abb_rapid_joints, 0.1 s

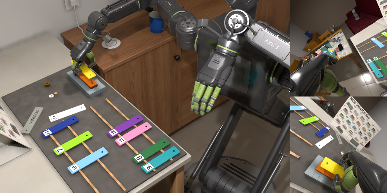R joints 82 119 -85 111 89 -51 5, 293 -580 928, -2 -2 -100, 98 -21 -1, 19, tips 17 23 107, 17 69 108, 6 45 63, -10 42 56, -22 41 51. L joints 131 36 -78 115 99 -101 80, 364 92 1192, 0 0 -100, -100 0 0, 96, tips 15 12 123, 21 -106 124, 4 -106 125, -13 -107 122, -28 -104 102. Torso joints 362. Base. Camera 1088 570 1945, -53 -54 -65, -67 74 -6
T_ROB_R: MoveAbsJ [82.3,119.1,-84.9,110.9,88.6,-51.1,5.2], vmax, fine, tool0;
T_ROB_R: g_MoveTo 19.0;
T_ROB_R: Set_thumb [17.0,22.7,107.1];
T_ROB_R: Set_index [17.3,68.7,108.5];
T_ROB_R: Set_middle [6.4,44.6,63.2];
T_ROB_R: Set_ring [-10.1,42.4,56.1];
T_ROB_R: Set_little [-21.6,41.4,51.2];
T_ROB_L: MoveAbsJ [130.7,35.7,-78.5,114.7,98.6,-101.1,80.2], vmax, fine, tool0;
T_ROB_L: g_MoveTo 96.0;
T_ROB_L: Set_thumb [15.0,12.0,123.1];
T_ROB_L: Set_index [21.1,-105.7,124.2];
T_ROB_L: Set_middle [4.0,-106.2,125.3];
T_ROB_L: Set_ring [-12.5,-106.9,121.5];
T_ROB_L: Set_little [-28.1,-104.4,102.2];
Set_torso [361.7];
Set_base [0.0,0.0,0.0];

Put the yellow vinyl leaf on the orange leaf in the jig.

T_ROB_R: MoveAbsJ [81.7,119.1,-85.3,111.7,86.5,-50.3,7.5], vmax, fine, tool0;
T_ROB_R: g_MoveTo 3.8;
T_ROB_R: Set_thumb [16.8,28.2,104.4];
T_ROB_R: Set_index [18.5,60.9,105.6];
T_ROB_R: Set_middle [6.4,44.7,63.1];
T_ROB_R: Set_ring [-10.2,42.6,55.8];
T_ROB_R: Set_little [-20.8,40.7,51.8];
